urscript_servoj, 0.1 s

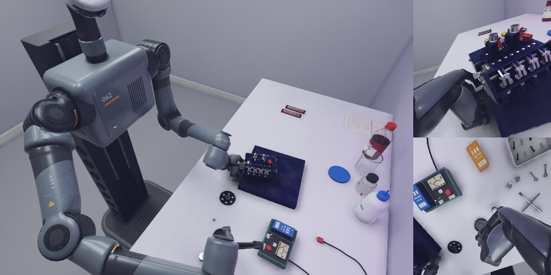R joints 47 46 -44 64 -88 89 -97, 562 -119 103, -39 82 -42, 17 -38 -91, 0, tips 24 43 81, 23 47 124, 6 44 75, -13 40 67. L joints 3 -1 -17 108 140 109 -67, 487 169 0, 35 1 -94, 21 -97 7, 10, tips 17 -27 108, 26 -65 108, 6 -44 75, -13 -40 67. Torso joints 649. Camera 672 -424 832, -35 61 -71, 87 50 0
servoj([0.8158, 0.7962, -0.7660, 1.1244, -1.5355, 1.5464, -1.6961]) # right
rq_move(255) # right
set_thumb([0.024, 0.043, 0.081]) # right
set_index([0.023, 0.047, 0.124]) # right
set_middle([0.006, 0.044, 0.075]) # right
set_ring([-0.013, 0.040, 0.067]) # right
servoj([0.0522, -0.0100, -0.2907, 1.8906, 2.4478, 1.8951, -1.1621]) # left
rq_move(227) # left
set_thumb([0.017, -0.027, 0.108]) # left
set_index([0.026, -0.065, 0.108]) # left
set_middle([0.006, -0.044, 0.075]) # left
set_ring([-0.013, -0.040, 0.067]) # left
set_torso([0.649])

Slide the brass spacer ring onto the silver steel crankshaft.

servoj([0.8163, 0.7954, -0.7663, 1.1227, -1.5356, 1.5467, -1.6969]) # right
set_thumb([0.025, 0.045, 0.081]) # right
servoj([0.0516, -0.0100, -0.2882, 1.8834, 2.4497, 1.8852, -1.1584]) # left
set_index([0.025, -0.065, 0.108]) # left
